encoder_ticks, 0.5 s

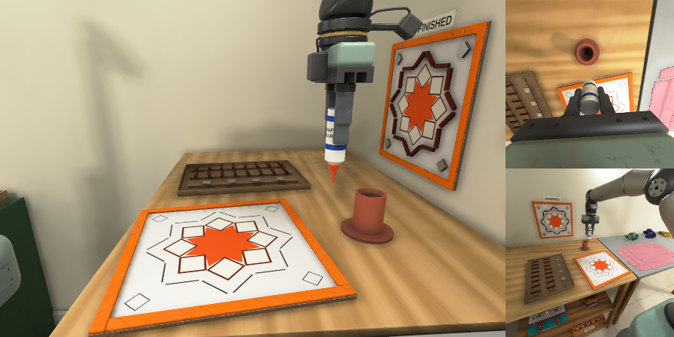R joints -25 40 -13 65 9 76 13, 639 192 949, 1 0 -100, 0 -100 0, 29. Torso joints 403. Base. Camera 492 -230 1024, 5 96 -29, 100 -5 -1
1762,2499,1895,2790,2149,2908,2191,29,403,0,0,2048

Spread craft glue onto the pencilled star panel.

1718,2414,1890,3042,2144,2747,2197,27,402,0,0,2048
